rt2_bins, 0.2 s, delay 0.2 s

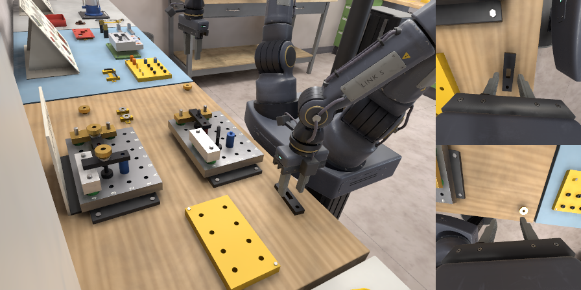R 285 -382 171, 0 0 -100, 22 -98 0, 51. L 279 212 37, 0 0 -100, -99 14 0, 40. Base. Camera 733 600 540, -42 -70 -57, -88 46 8

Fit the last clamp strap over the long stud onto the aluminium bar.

0 128 128 128 128 128 128 138 128 128 124 128 128 128 161 128 128 128
